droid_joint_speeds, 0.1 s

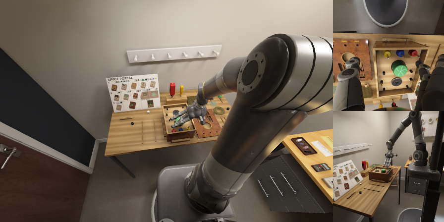R joints 32 9 20 131 -6 49 -122, 431 -48 175, 0 13 -99, -3 99 13, 152, tips 0 -92 177, 30 125 157, 0 88 179, -30 123 159. Torso joints 859. Base. Head -5 50. Camera 16 150 823, 63 -6 -77, -9 -100 0

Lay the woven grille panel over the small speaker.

[-0.04, 0.07, -0.08, -0.12, 0.00, -0.02, 0.40, 0.11, 0.000, 0.000, 0.000, 0.000, 0.000, 0.000, 0.000, -0.017, -0.009, 0.000, 0.000, 0.000, 0.000, 0.000, 0.000, 0.00, 0.00, 0.00]
